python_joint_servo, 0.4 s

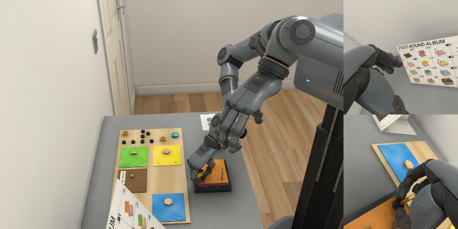R joints 2 57 -50 117 0 -57 75, 456 -225 898, -1 1 -100, 99 -10 -1, 5, tips 17 30 107, 25 58 109, 6 45 67, -13 42 59. L joints 98 57 -64 86 -102 85 -129, 604 59 1367, 0 0 -100, -100 0 0, 96, tips 17 13 122, 29 -106 123, 6 -107 125, -18 -107 121. Torso joints 818. Base. Camera 1103 477 1858, -49 -66 -58, -79 61 -3
right.servo_j([0.040, 0.997, -0.874, 2.037, -0.008, -0.988, 1.316])
right.gripper.move(0.005)
right.move_thumb(0.017, 0.030, 0.107)
right.move_index(0.025, 0.058, 0.109)
right.move_middle(0.006, 0.045, 0.067)
right.move_ring(-0.013, 0.042, 0.059)
left.servo_j([1.718, 0.995, -1.123, 1.502, -1.788, 1.478, -2.256])
left.gripper.move(0.096)
left.move_thumb(0.017, 0.013, 0.122)
left.move_index(0.029, -0.106, 0.123)
left.move_middle(0.006, -0.107, 0.125)
left.move_ring(-0.018, -0.107, 0.121)
torso.move(0.818)
base.move(0.000, 0.000, 0.000)

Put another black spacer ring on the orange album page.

right.servo_j([0.038, 0.984, -0.878, 2.016, -0.020, -0.976, 1.318])
right.gripper.move(0.001)
right.move_thumb(0.018, 0.032, 0.106)
right.move_index(0.025, 0.055, 0.107)
right.move_ring(-0.013, 0.042, 0.060)
